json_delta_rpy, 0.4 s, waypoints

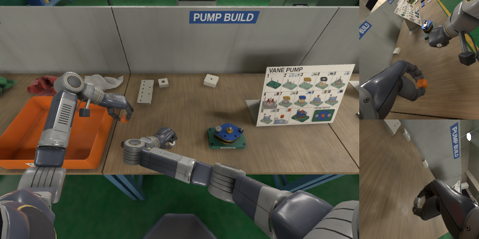R 462 40 56, 7 -44 -90, 93 -29 21, 13, tips 15 28 124, 15 67 125, 6 45 63, -10 43 56, -22 42 50. L 533 245 153, 1 0 -100, -34 94 0, 20, tips 13 -27 124, 25 -62 125, 6 -62 125, -10 -43 56, -22 -42 51. Base. Head 0 53. Camera 108 2 706, 60 0 -80, 0 -100 0

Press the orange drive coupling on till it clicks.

{"right": {"position": {"x": 6.5, "y": -11.7, "z": -0.9}, "rotation": {"roll": -10.8, "pitch": 9.5, "yaw": 8.1}, "grip": 0.00, "thumb": {"thumb_x": 1.4, "thumb_y": 9.7, "thumb_z": -2.8}, "index": {"index_x": 1.4, "index_y": -9.7, "index_z": -2.2}, "middle": {"middle_x": 0.0, "middle_y": -0.7, "middle_z": -0.1}, "ring": {"ring_x": -0.1, "ring_y": 0.3, "ring_z": -0.2}, "little": {"little_x": 0.4, "little_y": 0.0, "little_z": 0.0}}, "left": {"position": {"x": 0.0, "y": -0.1, "z": 0.1}, "grip": 0.06, "thumb": {"thumb_x": 3.0, "thumb_y": -16.0, "thumb_z": -4.0}, "index": {"index_x": -2.0, "index_y": 10.2, "index_z": -3.5}, "middle": {"middle_x": -0.3, "middle_y": 5.8, "middle_z": -2.1}, "ring": {"ring_x": -0.1, "ring_y": -0.2, "ring_z": 0.0}, "little": {"little_x": 0.4, "little_y": 0.0, "little_z": -0.1}}, "base": {"forward": -0.2, "left": 0.1, "turn_left": 0.0}}
